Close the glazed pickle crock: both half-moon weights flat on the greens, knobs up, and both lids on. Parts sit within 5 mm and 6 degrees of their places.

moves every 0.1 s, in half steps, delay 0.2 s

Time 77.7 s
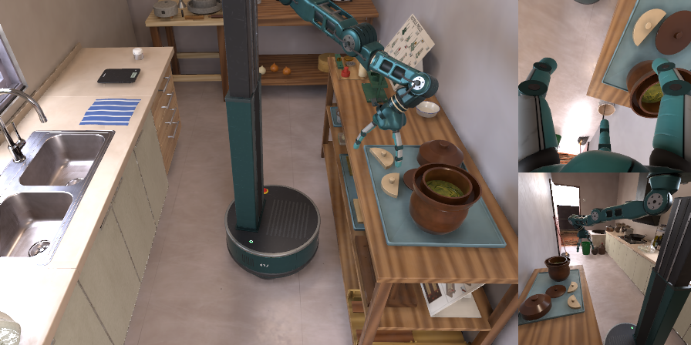C541 R596702512500600500598500482148t500416653i573542653m427542653e576632561

hold
B500500498
B500500494
B500500487
B500500479
R497500499 B500500472
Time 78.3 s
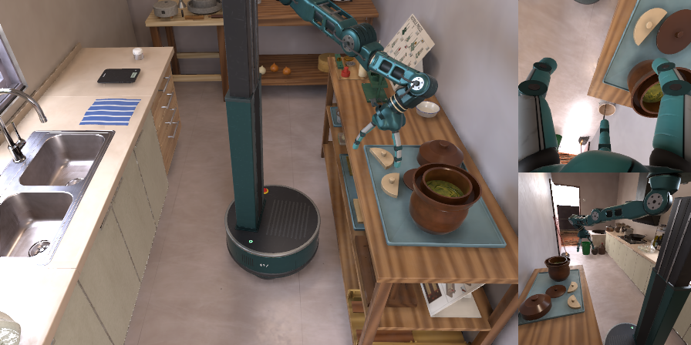C541 R595702510500600500598500480148t500416653i573542653m427542653e575632560

B500500466
B500500461
R499500498 B500500455
B500500449
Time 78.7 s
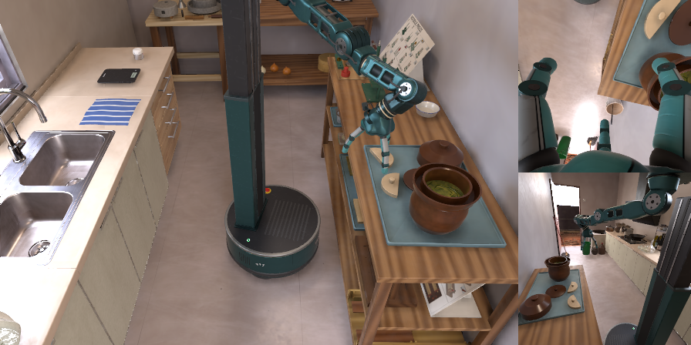C541 R584702504500600500596500472148t500416653i573542653m427542653e570633556

B500500444
B500500439
B500500435
B500500430
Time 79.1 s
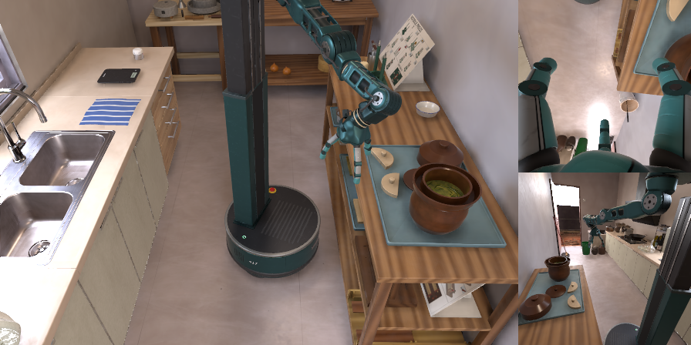C541 R560702492500600500590500455148t500416653i573542653m427542653e554632546

R497500500 B500500426
B500500423
B500500420
B500500417
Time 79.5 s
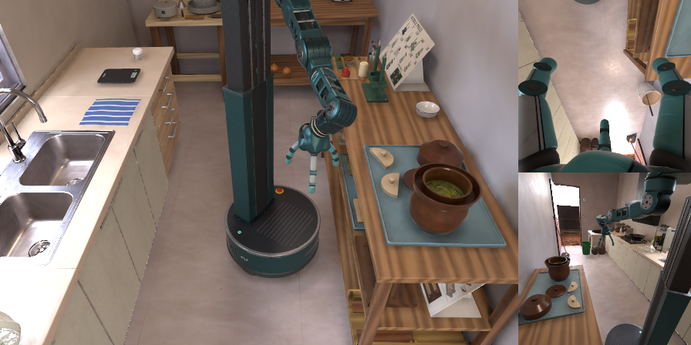C541 R532702485500600500580500440148t500416653i573542653m427542653e539632539

B500500416
B500500415
B500500414
B500500412
